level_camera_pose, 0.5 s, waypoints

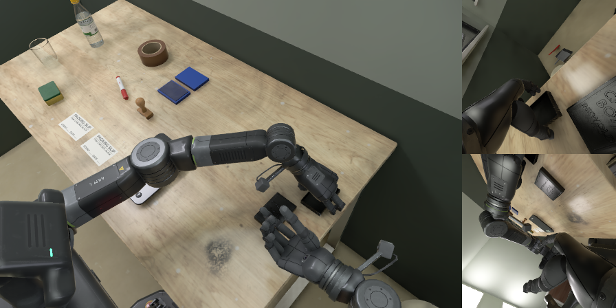R 20 566 260, -61 -54 58, -39 84 37, 57, tips 17 -4 125, 21 95 125, 5 43 114, -11 45 115, -20 38 94. L 149 774 396, 16 97 19, -73 -1 68, 87, tips 15 4 125, 24 -98 126, 6 -98 125, -10 -40 66, -22 -39 60. Camera 799, -9 81 58, 99 11 0
R505642315439446558461584537057t500500500i500500500m500500500r500500500l500500500 L537694349516597519427499568087t500500500i500500500m500500500r500500500l500500500

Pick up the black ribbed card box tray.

Ri500500501l500501500 L537697349517597519427500568087l501500500
